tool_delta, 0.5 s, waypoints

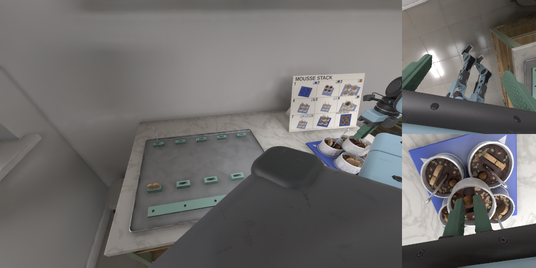R 675 407 442, 0 100 0, 98 0 18, 15. L -395 202 -126, 0 100 -1, 36 1 93, 110. Base. Head -39 42. Camera 537, 0 67 74, 100 0 0

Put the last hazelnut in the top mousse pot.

R500500514499501501496 L500500500
